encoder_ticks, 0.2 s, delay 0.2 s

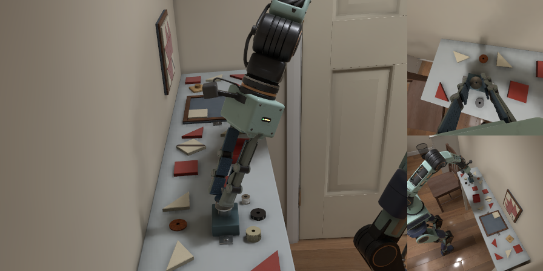R joints 25 48 45 100 -67 31 -130, 650 88 79, 42 7 -90, 14 -99 -1, 33. Torso joints 385. Base. Camera 839 725 518, -22 -87 -44, -95 29 -8
2330,2590,2563,3190,1283,2400,574,33,385,0,0,2048

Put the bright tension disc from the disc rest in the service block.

2320,2598,2547,3191,1267,2387,591,29,385,0,0,2048
